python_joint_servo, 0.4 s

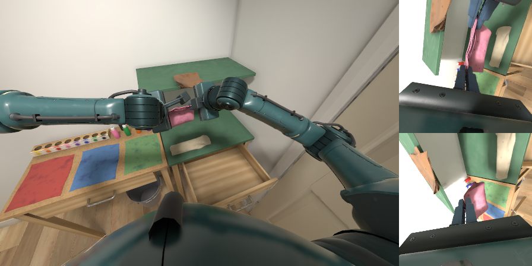R joints 59 36 -55 119 38 -74 -38, 531 -62 1156, 72 38 -59, -60 -10 -80, 4. L joints 97 28 -97 120 39 -81 12, 510 37 1156, 80 -10 -59, -60 -10 -79, 4. Torso joints 507. Base. Head -10 45. Camera 109 -14 1438, 70 -12 -71, -17 -98 0
right.servo_j([1.035, 0.625, -0.967, 2.079, 0.663, -1.286, -0.655])
right.gripper.move(0.004)
left.servo_j([1.687, 0.488, -1.701, 2.095, 0.677, -1.421, 0.214])
left.gripper.move(0.004)
torso.move(0.507)
base.move(0.000, 0.000, 0.000)
head.move(-0.175, 0.787)

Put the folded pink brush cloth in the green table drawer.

right.servo_j([0.903, 0.739, -0.989, 2.080, 0.657, -1.163, -0.693])
right.gripper.move(0.005)
left.servo_j([1.555, 0.372, -1.753, 2.007, 0.591, -1.414, 0.288])
left.gripper.move(0.002)
head.move(-0.176, 0.785)
